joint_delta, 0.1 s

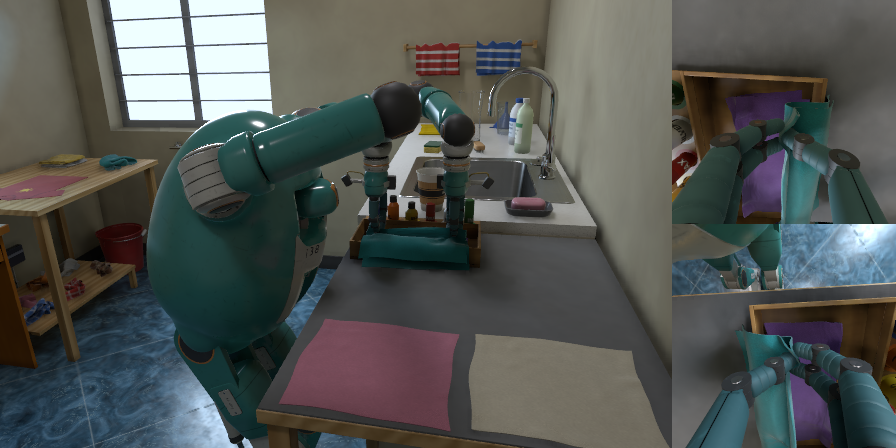R joints 129 11 -86 102 107 -71 22, 239 158 69, -2 -1 -100, -5 100 0, 0, tips 0 4 143, 12 17 144, -12 12 146. L joints 102 69 -79 118 -83 83 -16, 422 178 73, 1 1 -100, 5 -100 -1, 0, tips 0 6 143, 12 -8 145, -12 -6 145. Torso joints 452. Base. Camera 516 -1000 524, -29 89 -35, 95 30 -4

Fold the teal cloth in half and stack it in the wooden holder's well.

R508483490485496515502500t500514491i500494498m500482493 L489515498504492494487500t500485492i500513495m500511495 B500500500
